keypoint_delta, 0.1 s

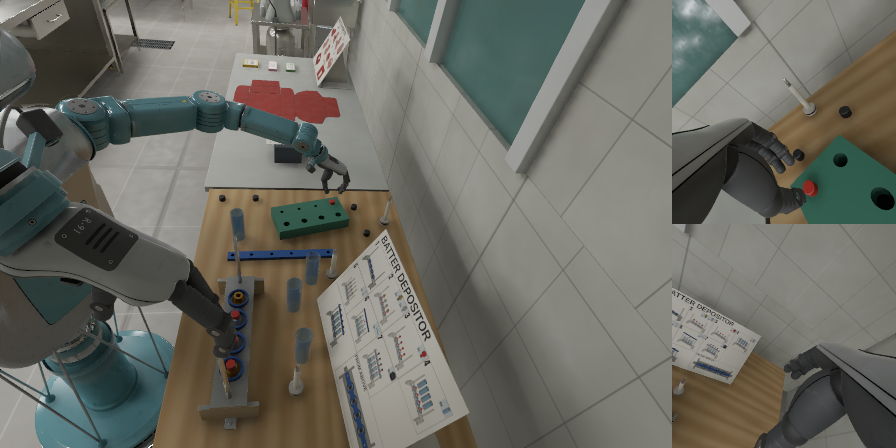R -127 314 179, 0 100 0, 99 0 -16, 96, tips 15 -12 123, 21 106 124, 4 106 125. L 75 758 964, 0 100 0, -96 0 -28, 30, tips 15 -25 125, 24 -69 125, 6 -70 125. Base. Camera 856, 8 69 72, 99 -11 0

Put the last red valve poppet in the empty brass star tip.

L500507499505500502497500499t500500500i500500500m500500500
